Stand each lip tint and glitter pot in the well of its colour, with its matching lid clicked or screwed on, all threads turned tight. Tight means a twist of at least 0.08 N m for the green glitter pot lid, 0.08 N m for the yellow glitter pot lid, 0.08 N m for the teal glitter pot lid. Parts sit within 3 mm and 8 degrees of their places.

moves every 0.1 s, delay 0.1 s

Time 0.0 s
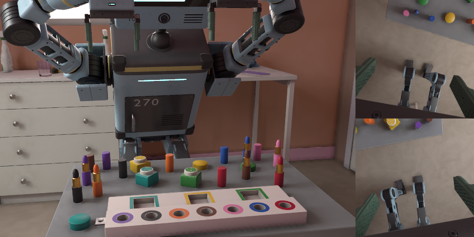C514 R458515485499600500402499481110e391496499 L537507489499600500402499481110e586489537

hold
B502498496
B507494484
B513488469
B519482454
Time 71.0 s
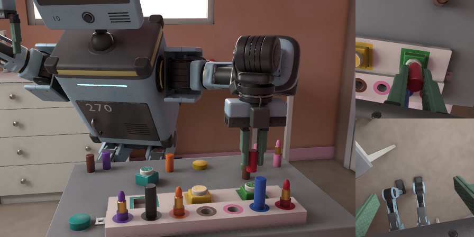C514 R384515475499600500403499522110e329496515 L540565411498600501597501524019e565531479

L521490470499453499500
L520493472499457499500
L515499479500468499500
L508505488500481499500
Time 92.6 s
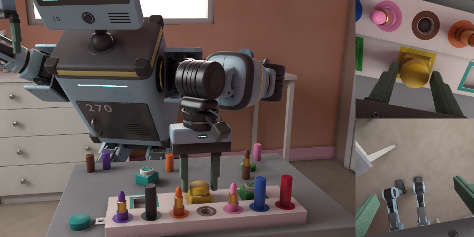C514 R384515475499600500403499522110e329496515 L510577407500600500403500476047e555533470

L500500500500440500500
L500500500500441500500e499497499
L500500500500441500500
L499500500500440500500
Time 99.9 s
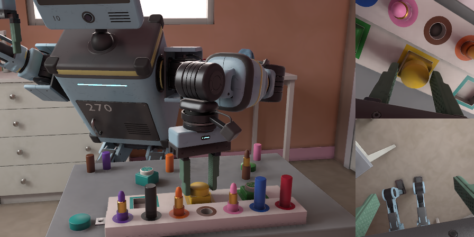C514 R384515475499600500403499522110e329496515 L510578407500600500417500444047e555534469

L500500500500459500500e501497501
L500500500500468500460
L500500500500482500460
L500500500500493500460
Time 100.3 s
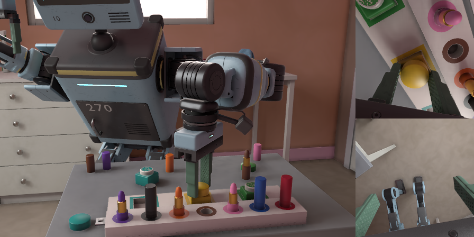C514 R384515475499600500403499522110e329496515 L510578407500600500451500413037e555533469

hold
hold
hold
L500501500500512500500
L500502500500525500500
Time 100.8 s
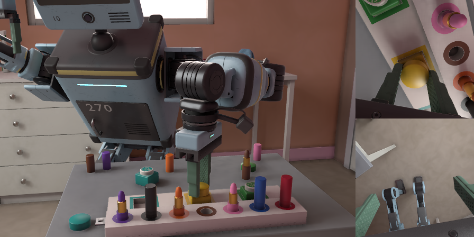C514 R384515475499600500403499522110e329496515 L510578407500600500451500413037e555533469

L500502500500536500500
L500502500500544500500
L500502500500548500500
L500502500500547500500
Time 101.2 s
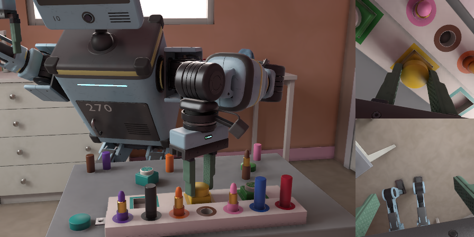C514 R384515475499600500403499522110e329496515 L510578407500600500412500452037e555534469

L500502500500540500500
L500502500500530500500e501498501
L500502500500518500500
hold
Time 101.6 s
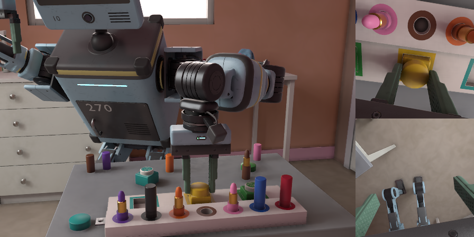C514 R384515475499600500403499522110e329496515 L510578407500600500400500500038e555534470

hold
hold
L500501501500502500513
hold
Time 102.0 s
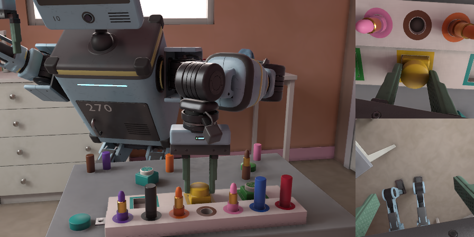C514 R384515475499600500403499522110e329496515 L510578407500600500400500503038e555534470

L500500500
hold
L499496500
L499490501
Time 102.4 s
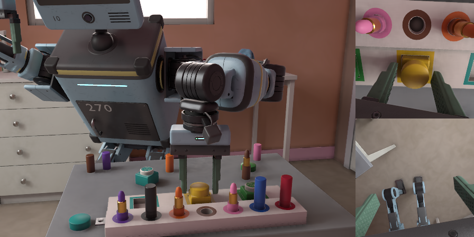C514 R384515475499600500403499522110e329496515 L510578407500600500400500505050e555534470

L497483510500498500500
L492479525500495500500
L487482539500492500500
L484488548500489500500
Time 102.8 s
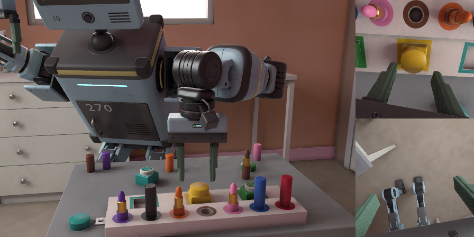C514 R384515475499600500403499522110e329496515 L508571414500600500400500500050e558531472

L483495551501488500482
L482500553501489500500e513498512
L482504553501489500500e512499511
L483507551501488501500e509500509
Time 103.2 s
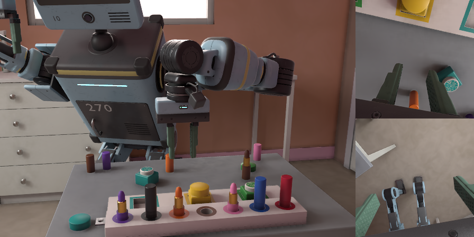C514 R384515475499600500403499522110e329496515 L500569436500600499401500484032e564531478

L485510543501490501500
L489512531501493500500
L494510519501496500500
L498505508
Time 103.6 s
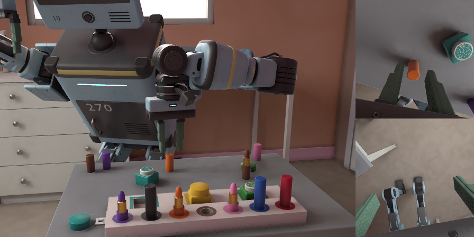C514 R384515475499600500403499522110e329496515 L495573452500600500404500471032e566532479

hold
hold
hold
hold
L500510500
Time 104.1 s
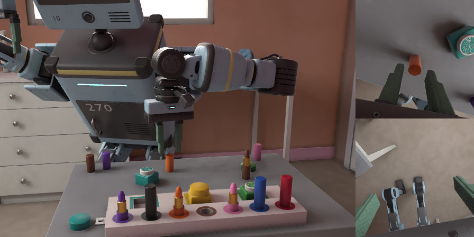C514 R384515475499600500403499522110e329496515 L494574453500600500404500471032e566532479

L500520500
L500522500
L500519500
L499512500
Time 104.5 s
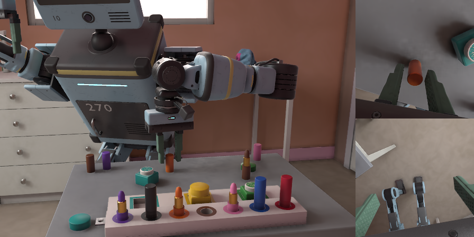C514 R384515475499600500403499522110e329496515 L494581453500600500404500471032e566535480

hold
L500500500
L500499500500500500468
hold
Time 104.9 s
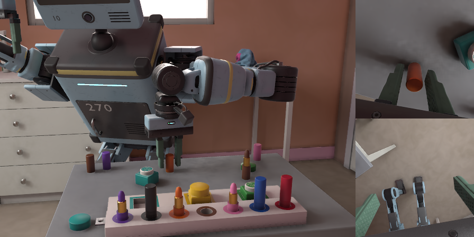C514 R384515475499600500403499522110e329496515 L494583453500600500404500471022e566536480

hold
hold
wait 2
L501491495500499500500
L501482487500497500500
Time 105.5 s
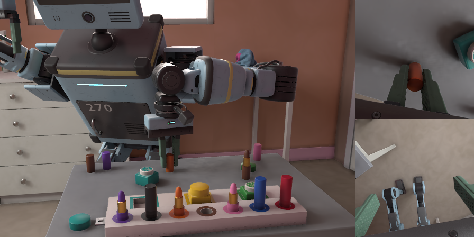C514 R384515475499600500403499522110e329496515 L494583453500600500404500471019e566536480

L502476472500493500500e493488493
L504476458500490500500
L504477449499488500500
L504480447499488500500
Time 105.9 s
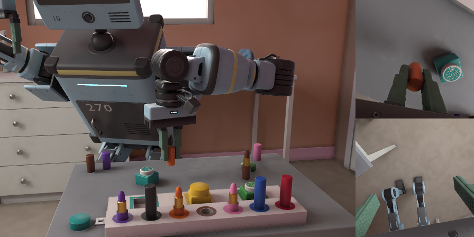C514 R384515475499600500403499522110e329496515 L496572436499600501409500458019e561531475

L505482446499487500500
L505484446500487499500
L504485445499487499500e471490481
L504487445499487500500e467487481
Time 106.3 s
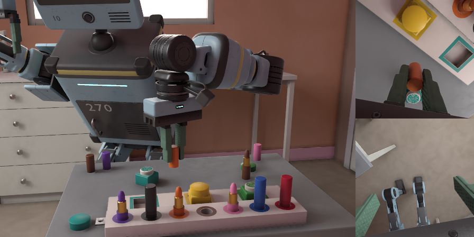C514 R384515475499600500403499522110e329496515 L498565416500600501418500443019e554529469

L505489448499488500500
L504492451499489500500e462487483
L503500461499491499500e467490488
L502504473499493499500
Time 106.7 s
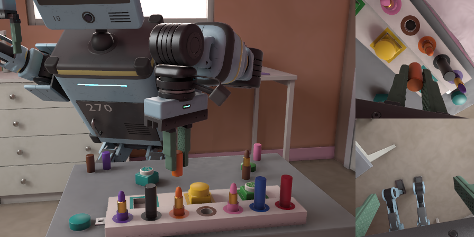C514 R384515474499600501403499522110e329496515 L500561394499600501430500429019e535523460

L501504486
L501505495
hold
hold
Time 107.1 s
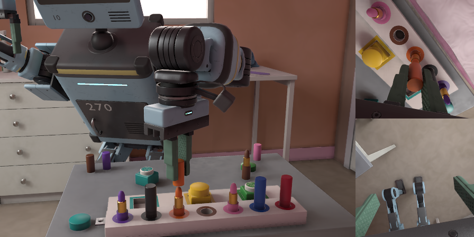C514 R384515474499600500403499522110e329496515 L500563390499600501432500427019e531523459

hold
L500505499
L500510499
L500512499
L500510500
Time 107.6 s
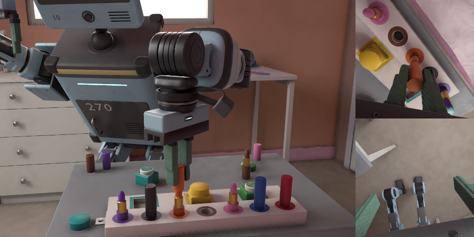C514 R384515474499600500403499522110e329496515 L500566390500600501432500427019e532524459

L500510500
L500509500
L500511500
L500513500
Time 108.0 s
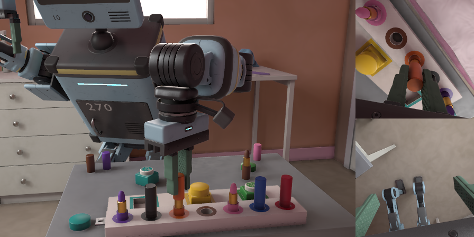C514 R384515475499600500403499522110e329496515 L500570390500600501432500427019e533526459

L500516500
L500516500
L500515500
L500518500
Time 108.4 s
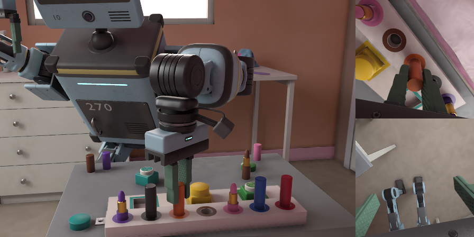C514 R384515475499600500403499522110e329495515 L500573390499600500432499427019e533528459

L500519500
hold
L500519500501500500500
hold
hold
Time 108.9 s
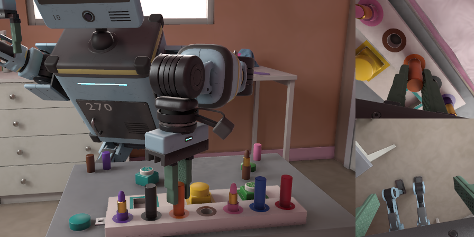C514 R384515475499600500403499522110e329496515 L500574390499600499432499426020e534528459

L500511500
L500506500
L500503500
L500501500500500500513
L500500500
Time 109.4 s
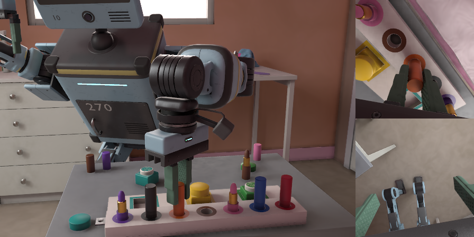C514 R384515475499600500403499522110e329496515 L500574390499600500432500427019e534528459

hold
hold
L500499500
L500495500
L500489500
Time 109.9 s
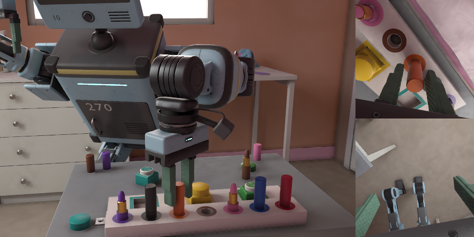C514 R384515475499600500403499522110e329496515 L500573390499600500432500427032e534528459

L500477501
L501468505
L503465515
L506469524
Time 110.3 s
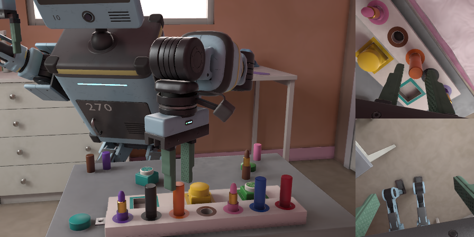C514 R384515475499600500403499522110e329496515 L500563391499600500432499427032e535523460

L506475522
L504483514
L501492506
L500498502
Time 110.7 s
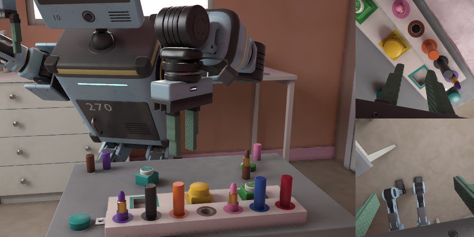C514 R384515475499600500403499522110e329496515 L502554399499600499432499427032e541520463

hold
L500500500
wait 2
B500500497
B500500491
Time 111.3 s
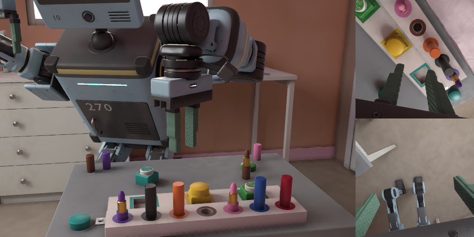C514 R384515475499600500403499522110e329496515 L502553399499600500432500427032e540520463

B500500488
B500500492
hold
hold
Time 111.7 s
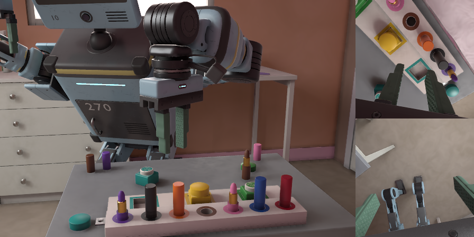C514 R381515476499600500403499525110e327496518 L497553398499600500430500428032e538520461

L505505506500491500518
L511509514500481500500
L520509524500468500500
L526508532500456500500
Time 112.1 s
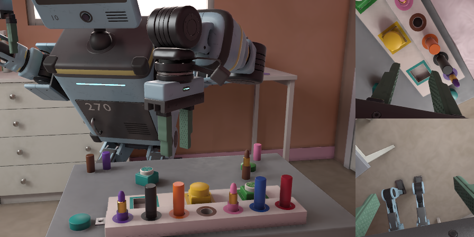C514 R382515476499600500403499525110e328496518 L501555402500600500445500416050e546522464

L530507536500449500500
L531505537500448500500
L531505537501447501500e538504531
L531506537501446501500
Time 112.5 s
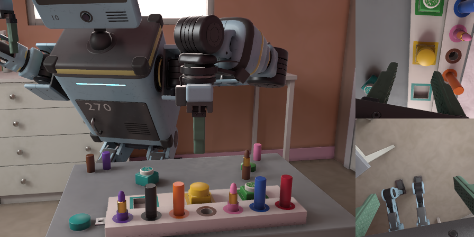C514 R382515476499600500403499525110e328496518 L514558417500600499516499401050e563525477

L530507537500447500500
L531508538501447500500
L531510537501447500500
L531512537501447500500
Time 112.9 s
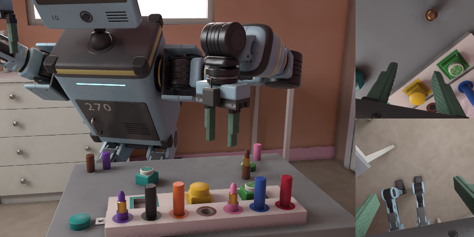C514 R382515476499600500403499525110e328496518 L525561432500600500575500434050e573528488

L530516537500448500500
L530521536500449500500
L526528531500455500500
L522533526501462500500
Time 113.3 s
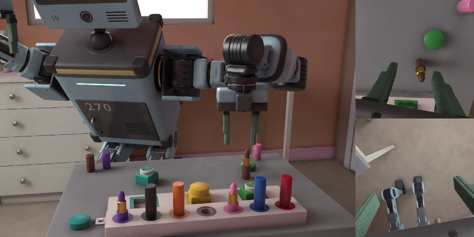C514 R382515476499600500403499525110e328496518 L540569449500600499599500514050e585535512

L514531517501476500500e508508526
L506525508500489500500e504506513
L501514502500496500500
hold
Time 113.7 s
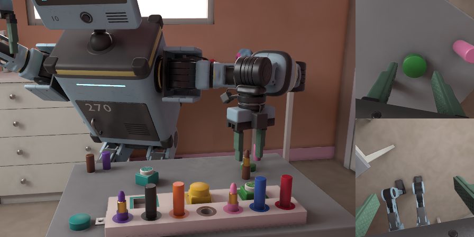C514 R382515476499600500403499525110e328496518 L545581455500600500590500543050e587537520

hold
hold
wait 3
L500500499
hold
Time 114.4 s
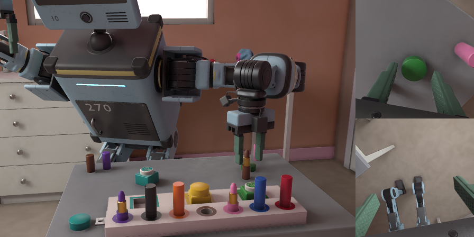C514 R382515476499600500403499525110e328496518 L545581455500600500590500544050e586537520

hold
hold
L500505500
L500509500
L500511500
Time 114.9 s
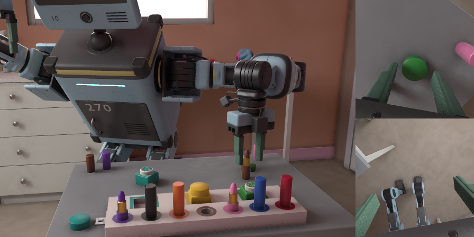C514 R382515476499600500403499525110e328496518 L545583455500600500590500544050e586537520

L499509500
L500506500
L500502500
hold
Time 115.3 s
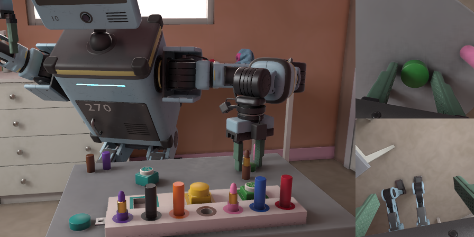C514 R382515476499600500403499525110e328496518 L545586455500600500590500544050e587537520

L500499500500500500460
L500500500500500500460
L500500500500500500460
L500500500500500500490
